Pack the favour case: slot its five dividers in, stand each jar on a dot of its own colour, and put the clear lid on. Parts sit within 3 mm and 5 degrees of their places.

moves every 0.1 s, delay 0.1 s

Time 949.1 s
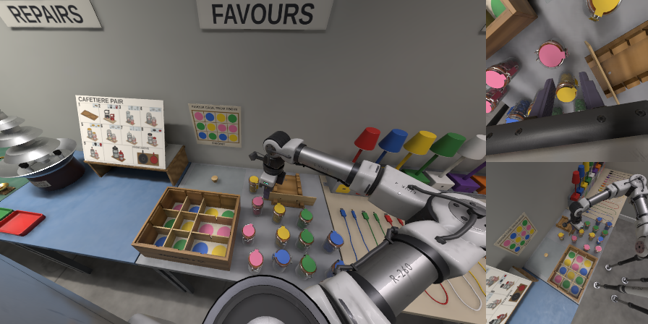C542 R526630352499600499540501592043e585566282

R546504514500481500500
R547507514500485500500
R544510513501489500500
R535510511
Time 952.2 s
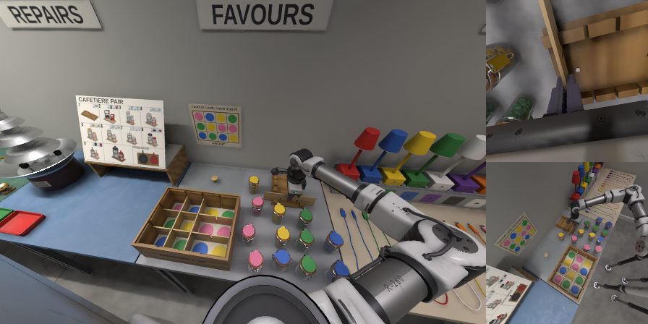C542 R548654361500600499514501599003e587580280

R500468500
R500461500
R499453500500501500500
R496448498500502500500
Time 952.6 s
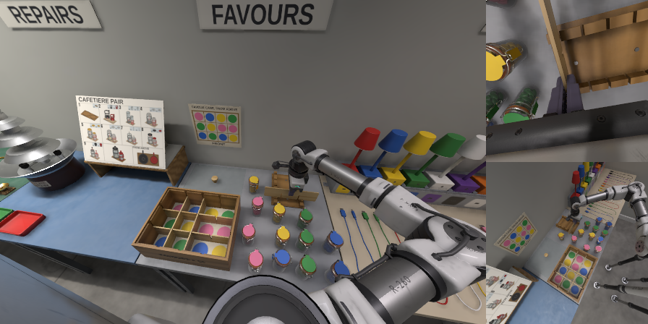C542 R549641361500600500514500599003e587572279

R487451494499508500500
R478460491499513500500
R472475488499517500500
R470487487499519500500
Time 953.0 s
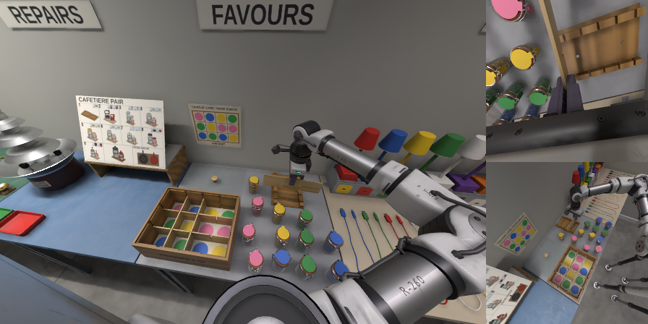C542 R543623358500600499527501596003e586563280

R470495486499520500500
R470499487499520500500
R470500487499519500500
R469500487499519500500
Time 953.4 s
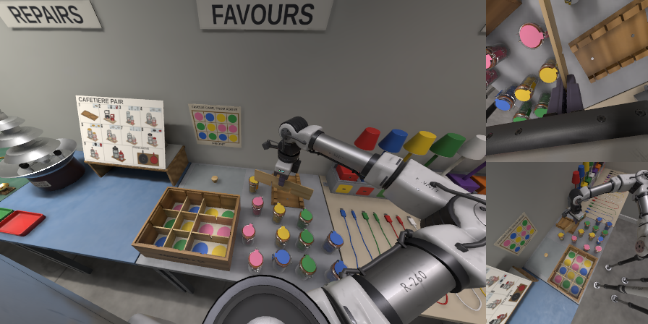C542 R531621353500600498552502585003e584559282

R469500486499520500500
R470500486499520500500
R470500486499520500500
R469500487499519500500
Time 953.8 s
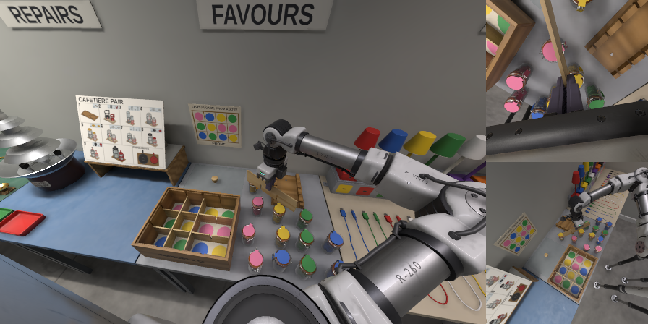C542 R518621347500600496573503568003e582556286

R469500487499519500500
R469500487499519500500
R470500487499520500500
R470500486499520499500
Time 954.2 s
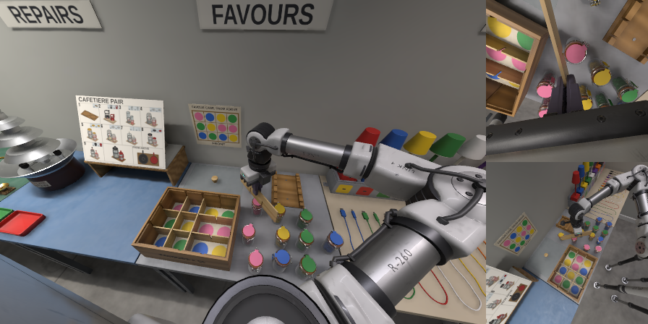C542 R506621342499600495588503547003e578552291

R469499487499520499500
R469499487499519499500e489502518
R469500487499520500500e490511520
R469501486499520500500e488507520
